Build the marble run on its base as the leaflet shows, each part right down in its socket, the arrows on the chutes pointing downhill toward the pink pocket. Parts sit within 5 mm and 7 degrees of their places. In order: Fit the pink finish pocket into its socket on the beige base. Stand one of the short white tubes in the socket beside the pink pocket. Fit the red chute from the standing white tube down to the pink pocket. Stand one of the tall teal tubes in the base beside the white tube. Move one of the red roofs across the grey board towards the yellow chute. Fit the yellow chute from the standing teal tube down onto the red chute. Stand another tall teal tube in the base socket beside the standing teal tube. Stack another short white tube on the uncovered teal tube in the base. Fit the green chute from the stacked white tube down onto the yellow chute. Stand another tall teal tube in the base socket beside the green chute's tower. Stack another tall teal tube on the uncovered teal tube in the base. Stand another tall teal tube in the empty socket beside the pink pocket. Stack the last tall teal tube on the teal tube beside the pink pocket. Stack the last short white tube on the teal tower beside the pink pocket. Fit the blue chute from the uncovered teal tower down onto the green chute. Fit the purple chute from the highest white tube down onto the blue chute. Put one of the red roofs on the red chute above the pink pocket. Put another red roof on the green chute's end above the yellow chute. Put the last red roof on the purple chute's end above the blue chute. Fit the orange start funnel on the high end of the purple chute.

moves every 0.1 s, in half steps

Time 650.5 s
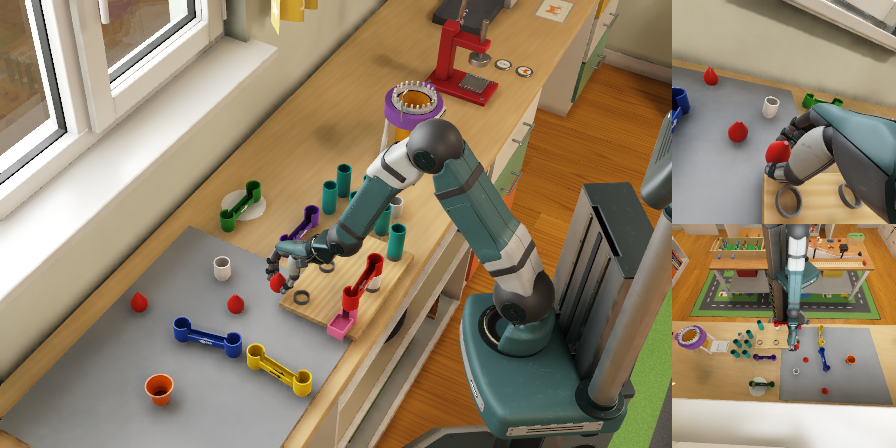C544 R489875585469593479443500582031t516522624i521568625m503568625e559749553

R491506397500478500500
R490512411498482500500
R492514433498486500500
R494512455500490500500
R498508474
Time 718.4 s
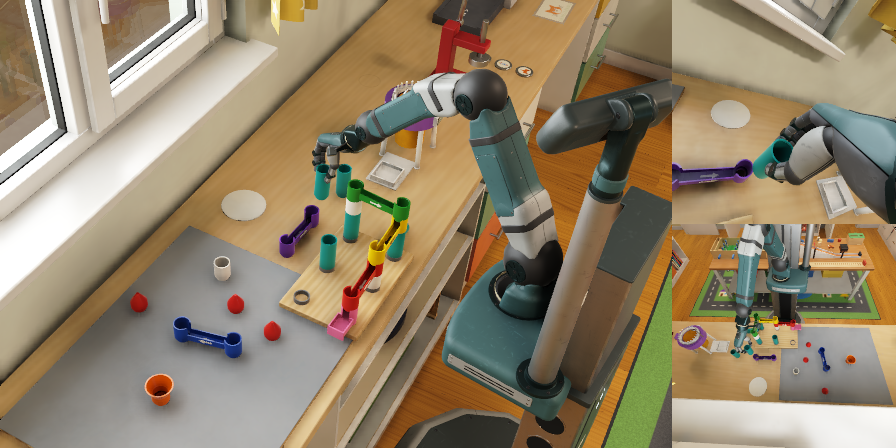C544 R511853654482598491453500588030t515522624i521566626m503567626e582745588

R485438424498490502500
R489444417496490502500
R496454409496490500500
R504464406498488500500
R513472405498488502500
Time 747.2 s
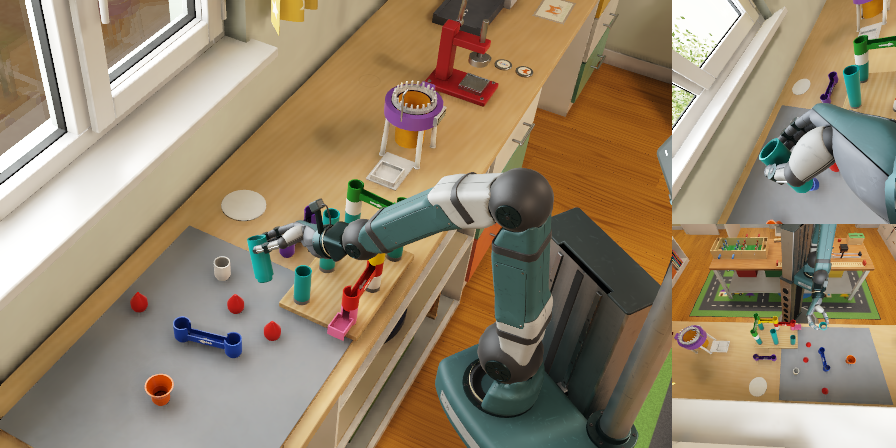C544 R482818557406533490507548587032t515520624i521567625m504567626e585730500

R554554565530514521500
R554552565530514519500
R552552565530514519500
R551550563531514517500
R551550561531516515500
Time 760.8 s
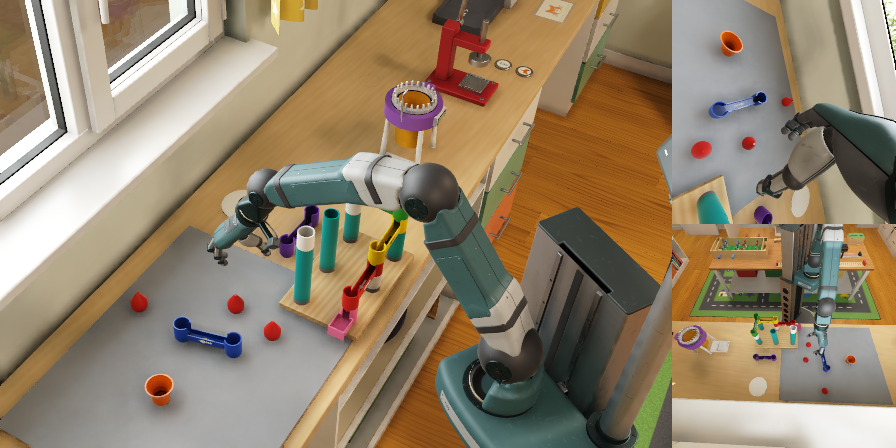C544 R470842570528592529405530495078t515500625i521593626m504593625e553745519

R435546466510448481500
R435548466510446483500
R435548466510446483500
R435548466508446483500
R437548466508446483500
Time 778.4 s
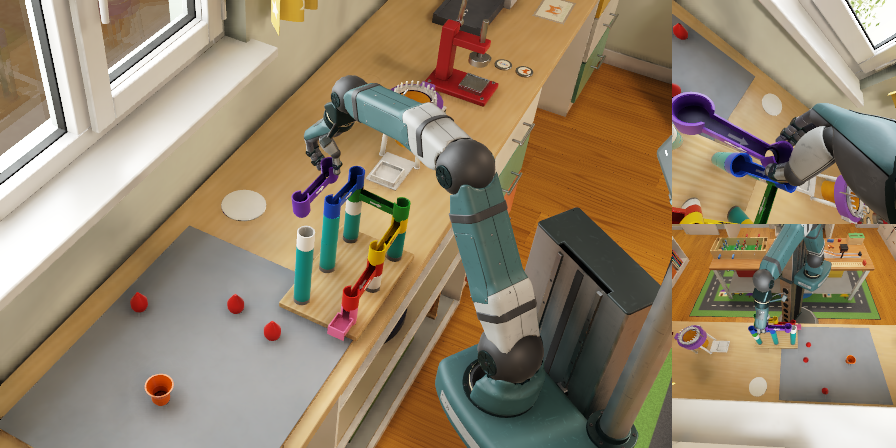C544 R514819619525596491431524568031t515521624i521567625m504567626e570745535

R513488447
R507500465496500500500
R504504480
R501504490
hold
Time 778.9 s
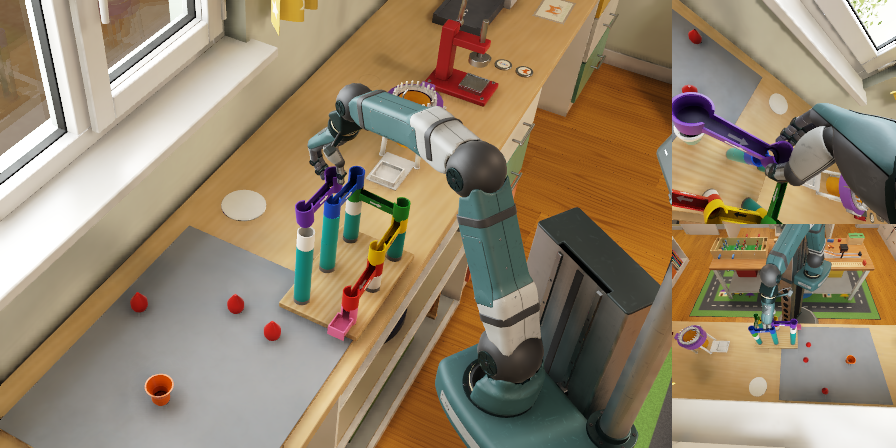C544 R516819612525596490431525568031t515521624i521567625m504567626e573740529

hold
hold
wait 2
R496512504491496493500
R490526505483494486500
R490530505
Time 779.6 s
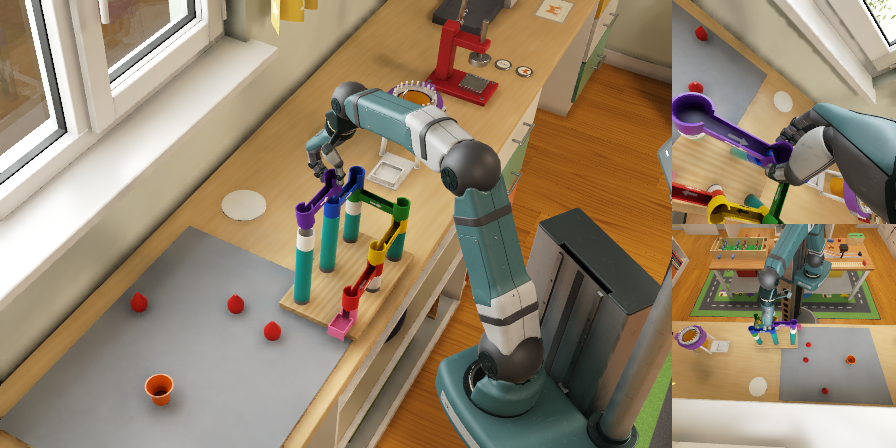C544 R515821612530594485431533564031t515521624i521567625m504567626e570743533

R496524502496498496500
R502520496500498500500
R500524498
R500522502500498500500
R500514502
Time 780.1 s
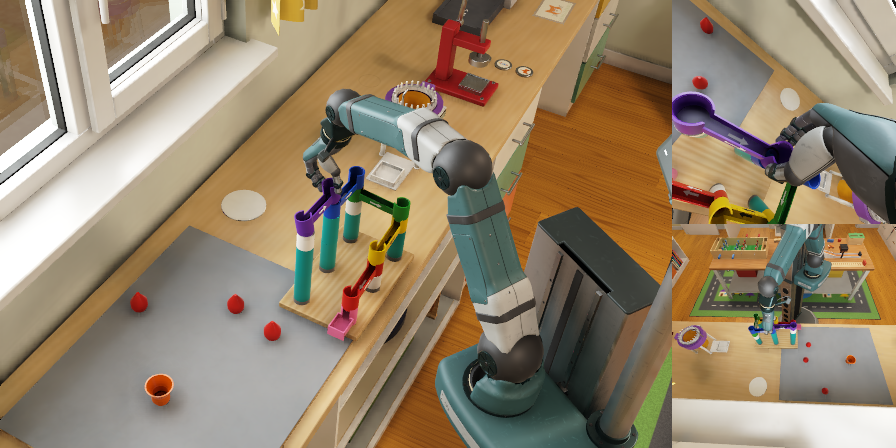C544 R515828612532593483430535563031t515521624i521567625m504567626e568745535

R502506500500498500500
R500502500t502513497i499491497m500493497
hold
hold
Ri499492498m501494498
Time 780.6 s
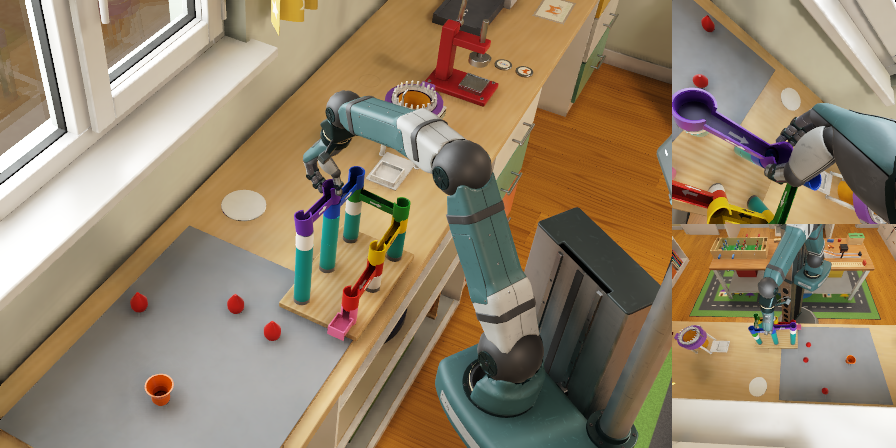C544 R515828613532593484430535562031t515520624i521567625m504566625e568745535

hold
Rt501511499i500494499m501496499
Rt500504500i500498500m500498500
Rt500499500i500501500m499501500
Rt500497500i500503500m499503500
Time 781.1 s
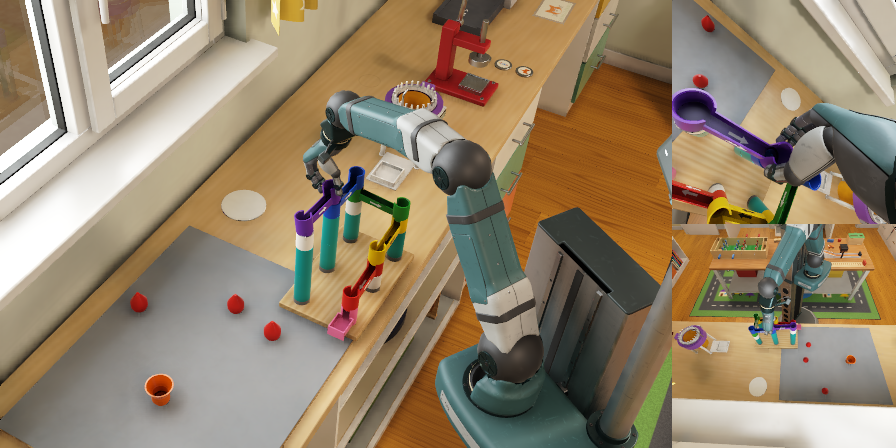C544 R515828613532593484430535562033t515519625i521568626m504567626e568745535

Rt500495499i500505499m500505499
Rt500484499i500519499m501516499
Rt500484500i500519500m501519500
Rt500489500i500514500
Rt500498500
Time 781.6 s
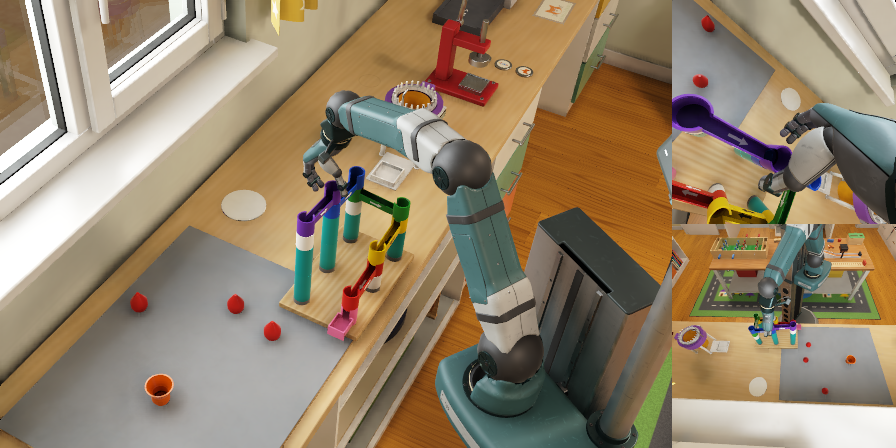C544 R515828613532593484430535562066t515504624i521586625m504584625e568745535

Rt500502500
hold
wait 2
R502498496
R505494494
R507488493
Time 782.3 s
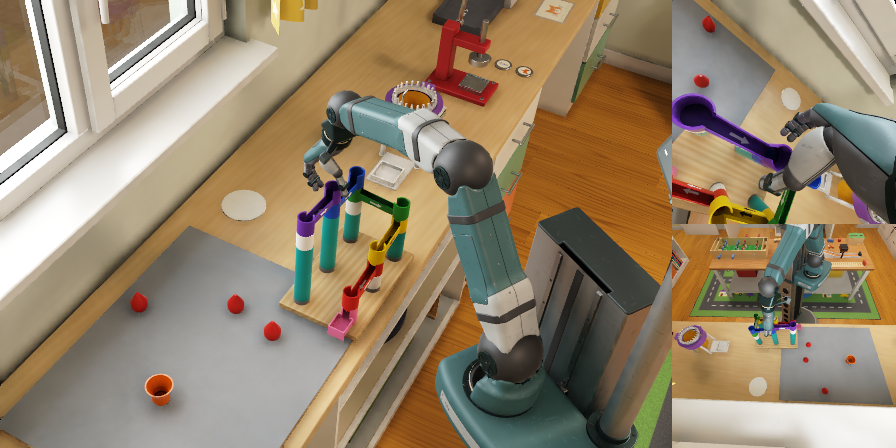C544 R515828612532593484430535562068t515505624i521588625m504588626e569745535

R507486493
R507484495
R506480497
R504474498
R498468498
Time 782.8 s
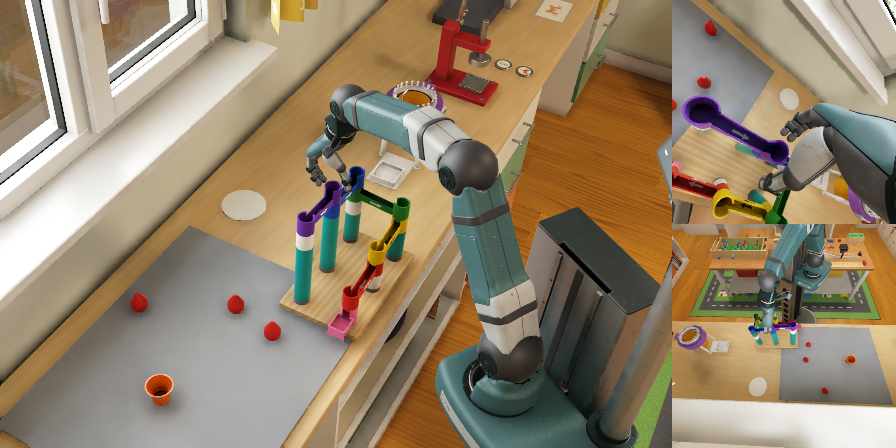C544 R517822611532593484430535562068t515505624i521588625m504588626e570743532

R476468498
R452472498502498504500
R424494491503496506500
R405516481503494508500
R398534473503494508500
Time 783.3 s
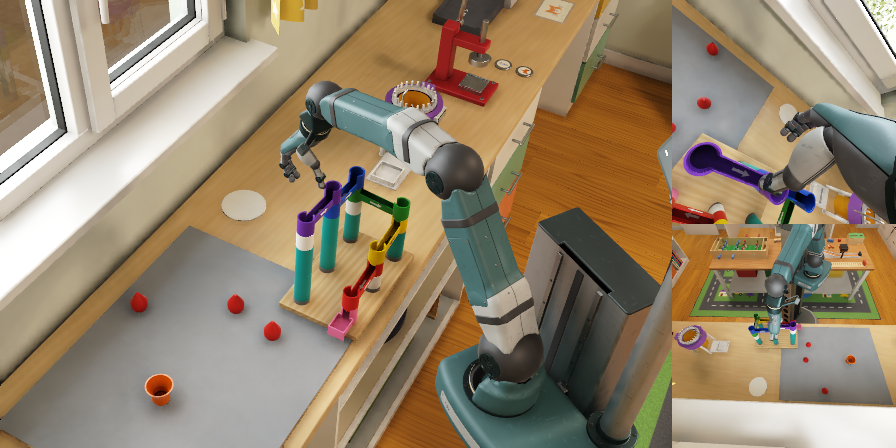C544 R502820609529595486427531561068t515505624i521588625m504588626e565745533

R401542467503494508500
R410550456503496510500
R416554448503496510500
R423560443503496510500
R429566439503496510500
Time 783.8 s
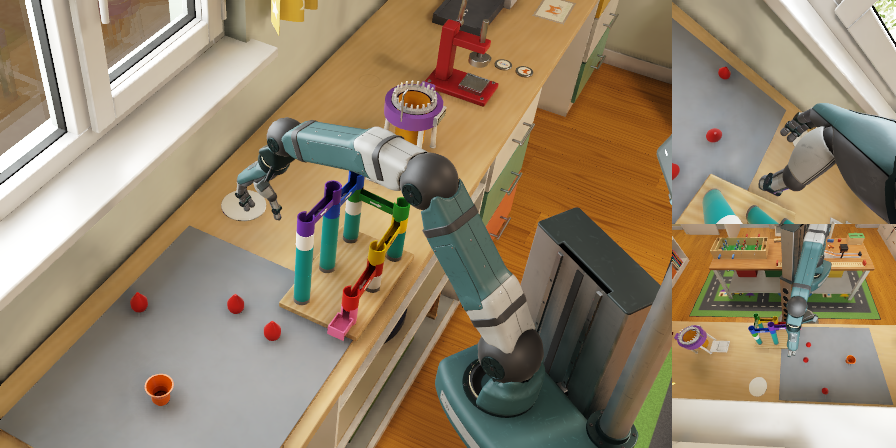C544 R477835596521597490422523558068t515505624i521588625m504588626e555750532

R439572436501496510500
R449576437501496510500
R459582440501498508500
R469588445499498508500
R478588454499498506500
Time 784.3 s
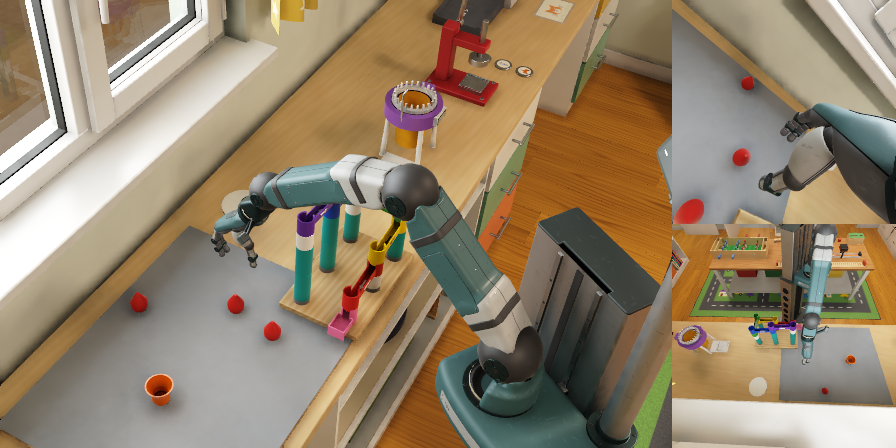C544 R466856582515599491419517556068t515505624i521588625m504588626e547754529

R487580467500498504500
R493560483
R497542492500500502500
R498522496
R500510498
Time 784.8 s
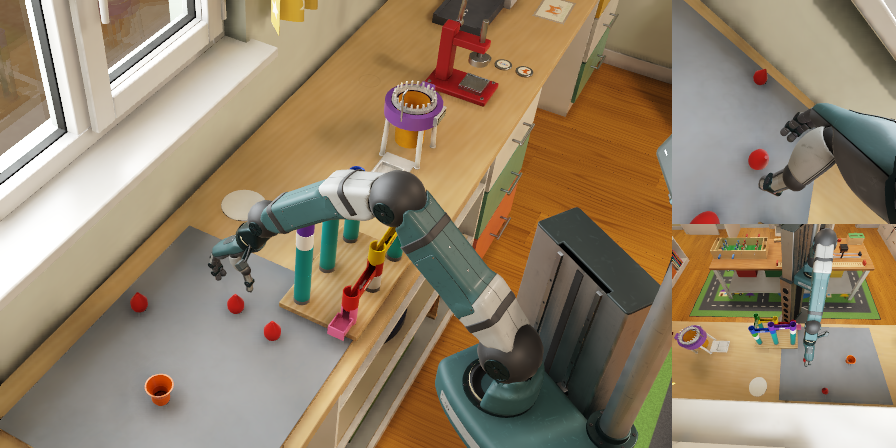C544 R465868578513599491418516555068t515505624i521588625m504588626e542759530

hold
hold
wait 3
R500518500t500506500i500493500m500495500
R498536500
R498556498
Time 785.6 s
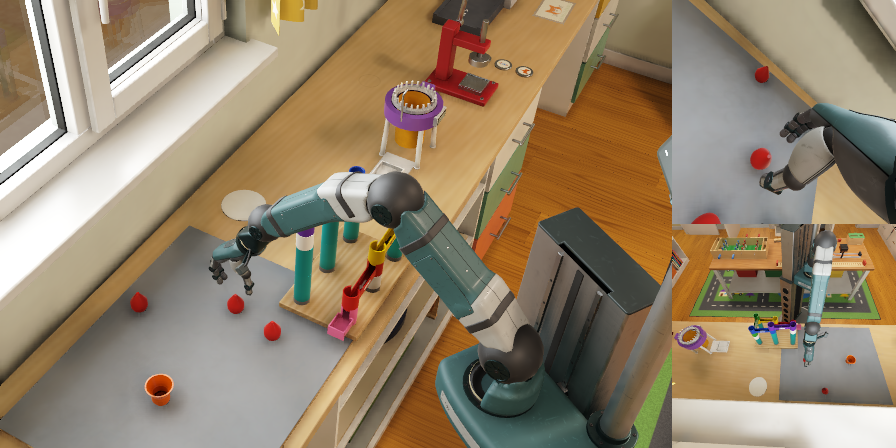C544 R464872578513599491418516555060t515509624i521583625m504585626e541761531

R500564498t500505500i500494500m500495499
R502560500t500504500m500495499
R500548500t500504500i500495500m500495500
R500534500t500504500i500495500m500496500
R500522500t500504500m500496500
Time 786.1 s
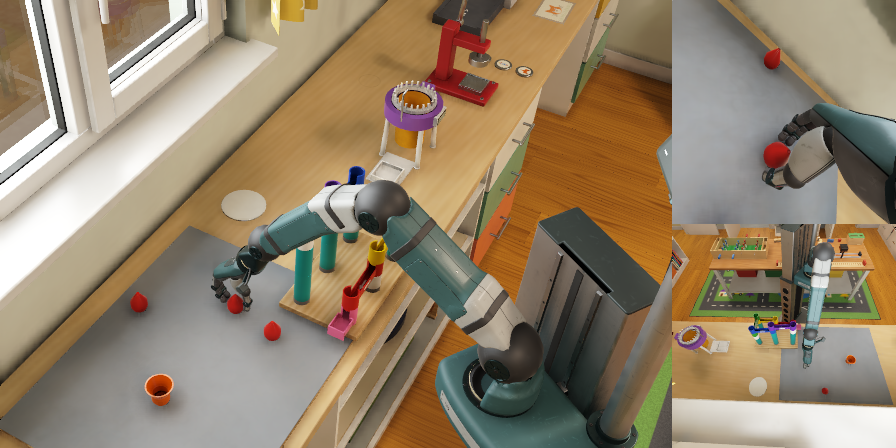C544 R464886578513599491418516555048t515515624i521576625m504579625e536769534

R500512500t500504500i500496500m500495500
Rt500504500i500496500
Rt500504500i500496500m500496500
Rt500504500i500496500m500496500
Rt500504500i500496500m500496500
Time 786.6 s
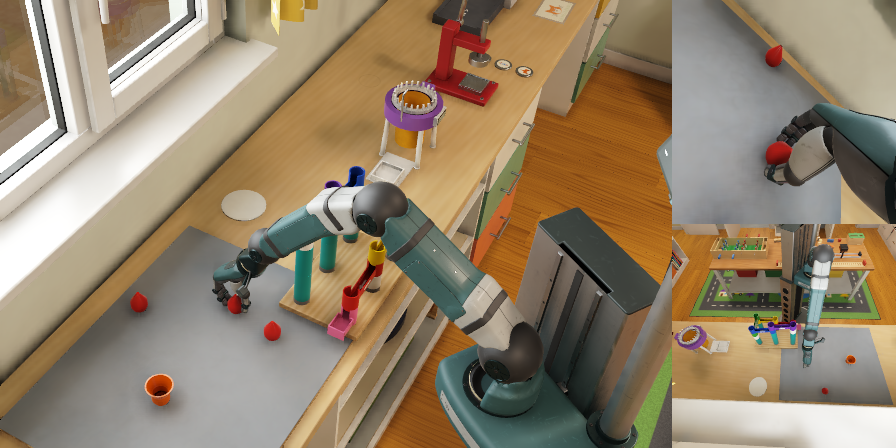C544 R464888578513599491418516555036t515520624i521571625m504572625e536770534

Rt500499500i500501500m500496500
Rt500499500m500496500
Rt500501500i500499500m500501500
R500498500t500510498i500495499m500499499
R500486500t501514498i500492499m500498499
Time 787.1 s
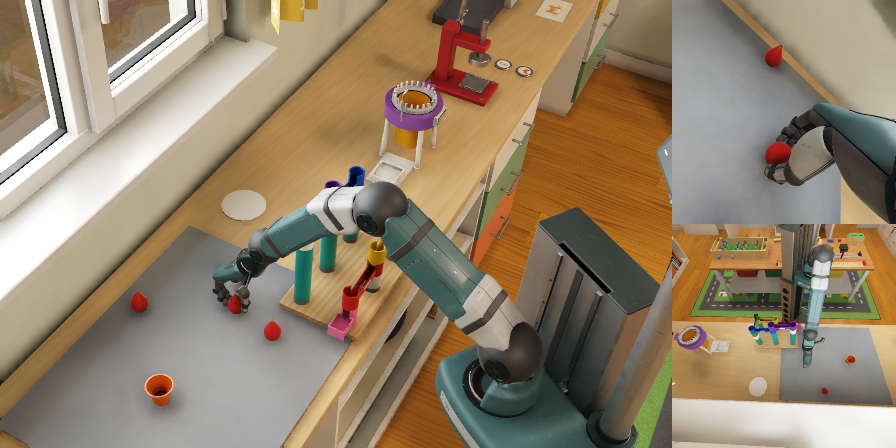C544 R464887578513599491418516555033t515521624i521570625m504570625e536770534

R500470500t501511498i500494499
R502448500t501511498i499492498m500496499
R506430499t501512498i499491498m500495499
R519414492
R533408485500502500500t501514497i500490498m500494499
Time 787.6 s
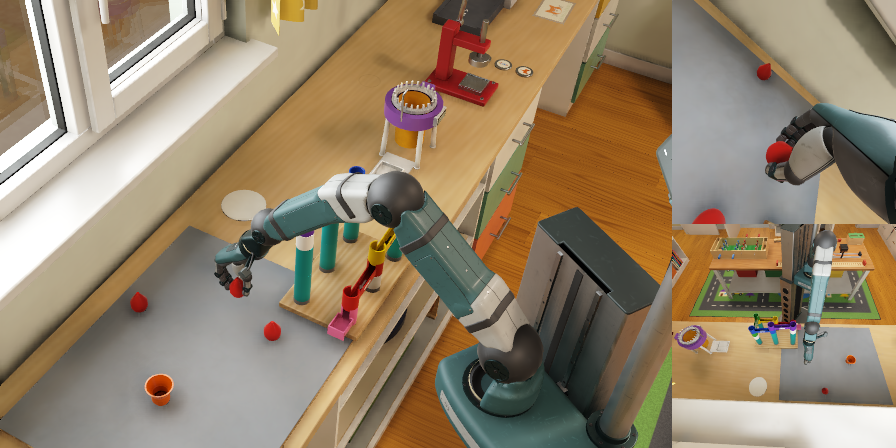C544 R467870577513599491418515556032t515523624i521569625m504570625e541760531

R554414477500504500500t501515496i500489497m500494498
R571426470498504500500t501517496i499488497
R581440465498504500500t502519495i499487496m500493497
R588448464498506500500i499487497
R594458462498506500500
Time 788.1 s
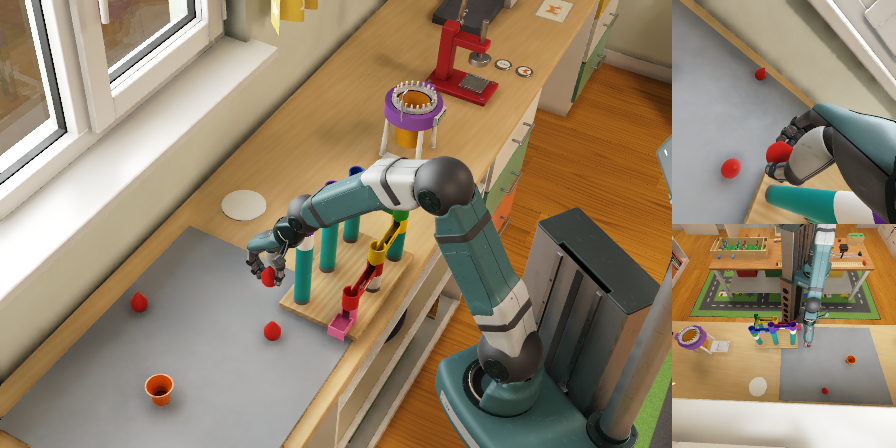C544 R487853568511599491421515559031t515523624i521568625m504569625e559742520

R596464460498506498500t501519495m501494498
R598470461498508498500
R600474463498510500500
R602482465498512500500
R603488471496514498500
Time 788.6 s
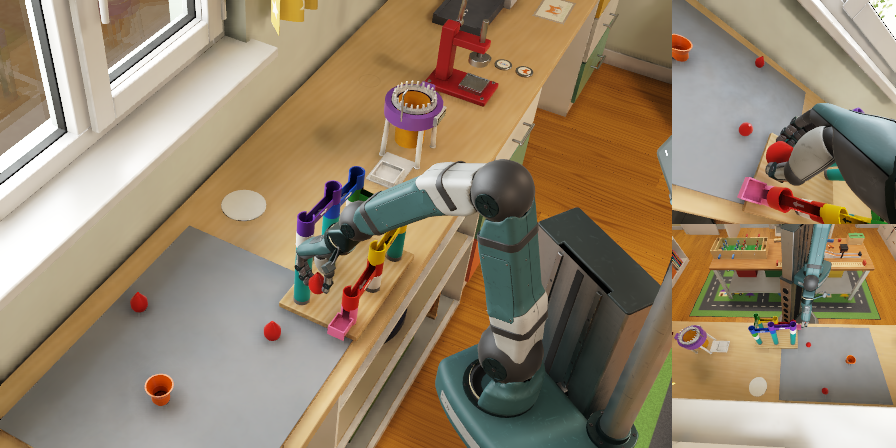C544 R512846558510599489426515566031t515523624i521568625m504569625e579732507

R603500489496520498500
R595510513496526500500
R564522542496526500500
R532530563498522500500
R511528561498516500500
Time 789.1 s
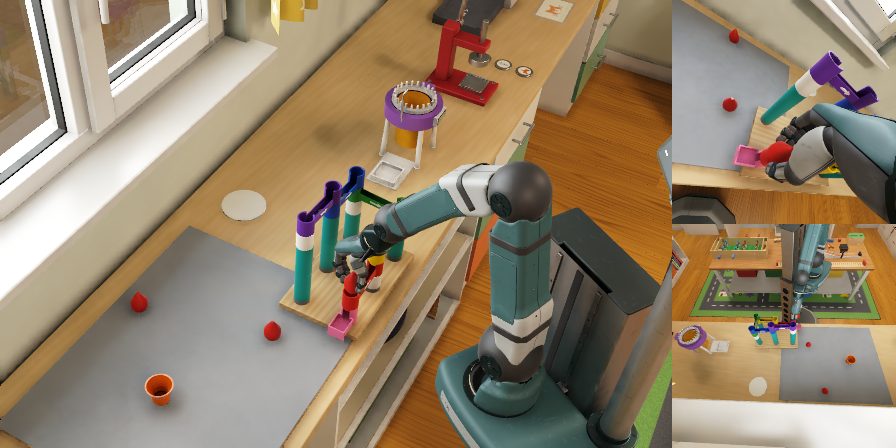C544 R528851565507599484441517579031t515523624i521568625m504569625e586731505

R504518545500510500500
R504508524
R503504512
R501502506
hold
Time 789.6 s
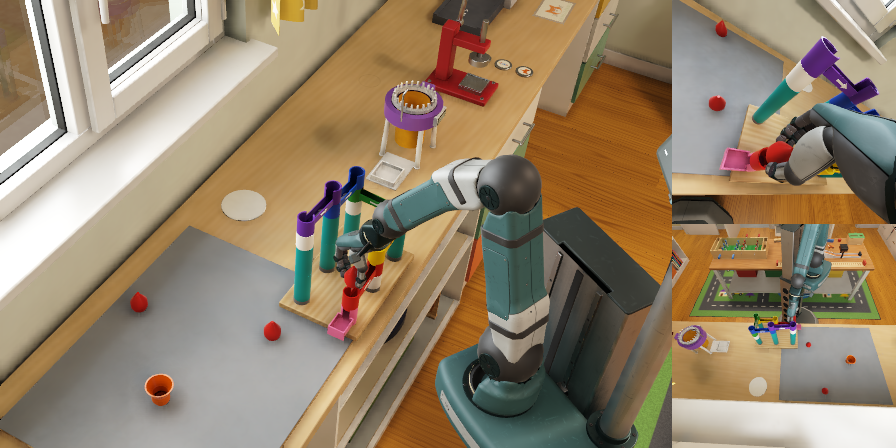C544 R528853570507599484443517581031t515523624i521568625m504569625e582732510

hold
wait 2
R500514500500502502500
R498528500500504502500
R498532502500504502500
R500528500
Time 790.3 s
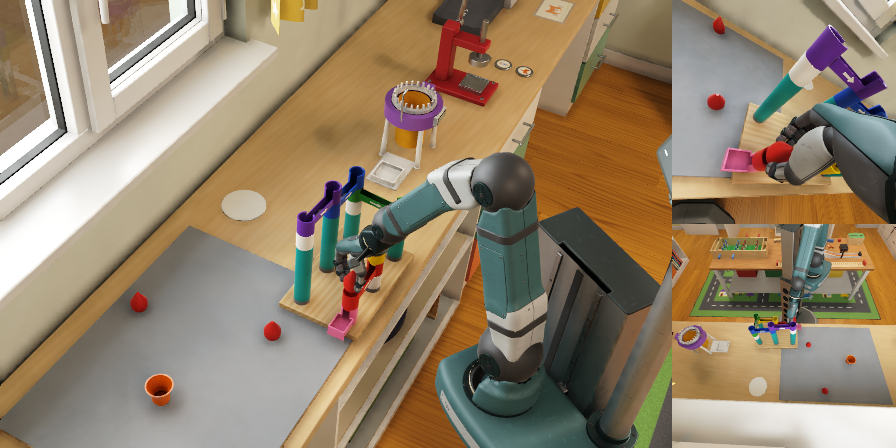C544 R528857570505599484445516582031t515523624i521568625m504569625e580733513

R502522500
R500518500
R500516500
R500516500
R500510500
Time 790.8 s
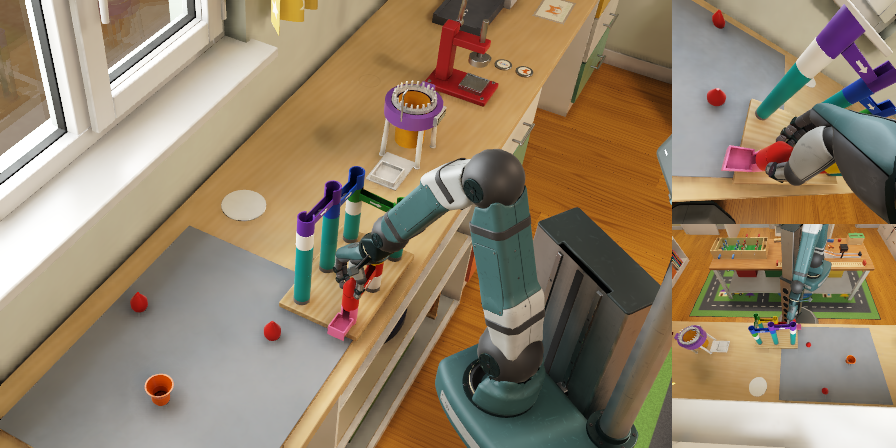C544 R528862570505599484445516582031t515523624i521568625m504569625e577735517

hold
hold
R500502500t502515497i499491497m500495499
R500500500t501505499i500497499m500498499
R500498500t500499500i500501500m500501500
R500496500t500497500i500503500m500503500
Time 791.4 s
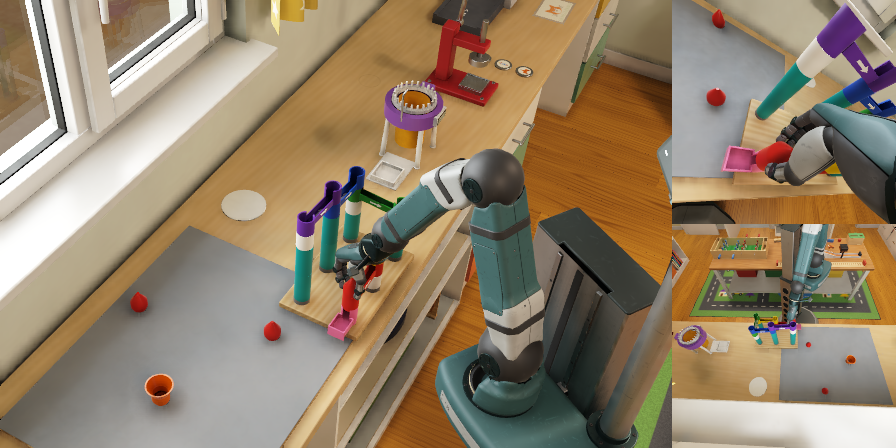C544 R528862570505599484445516582033t515521624i522569625m504570625e577735517

R500486500t500495500i500505500m500505500
R500472498t500483500i500519500m500517500
R499452494500498500500t500485500i500519500m500517500
R495440486502496500500t500489500i500513500m500513500
R483452460504486502500m500505500
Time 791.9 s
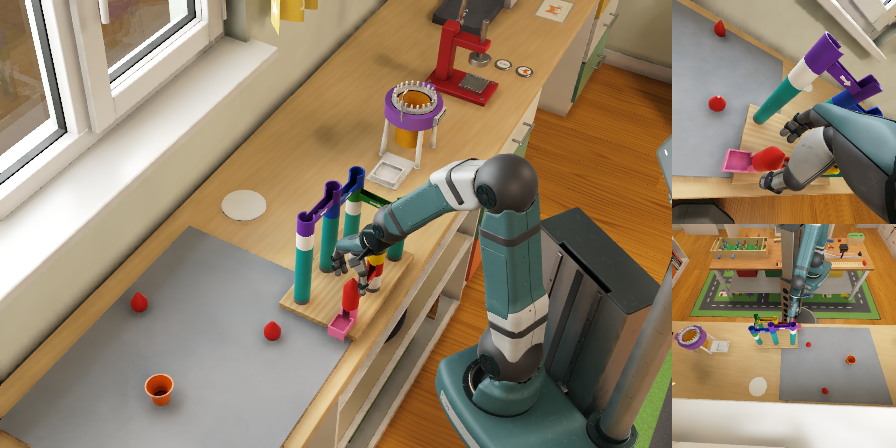C544 R528855570505599484444516581065t515507624i522587626m504586625e583732510

R470476437508476503500
R449512439510472505500
R430538454510472505500
R416552472508474505500
R409552488508478505500
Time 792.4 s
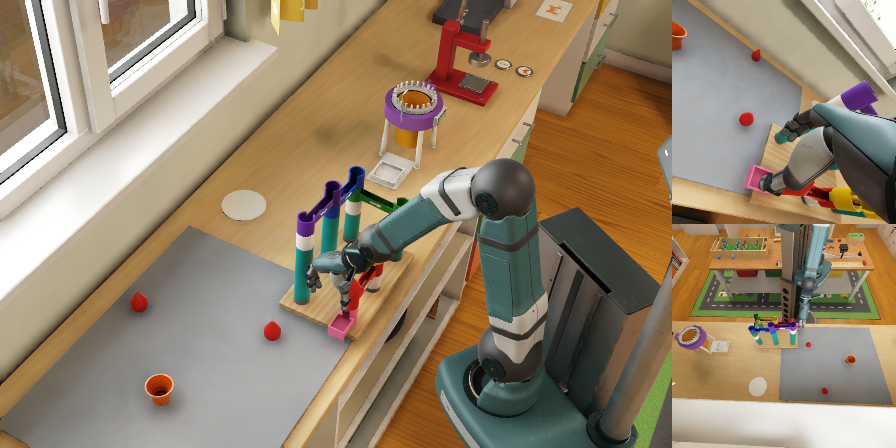C544 R514856558504600494426507567069t515505624i522588625m504588625e578733509

R408548498506482505500
R407544504505484507500
R413538506505488507500
R425530507504490504500
R443520507504492502500
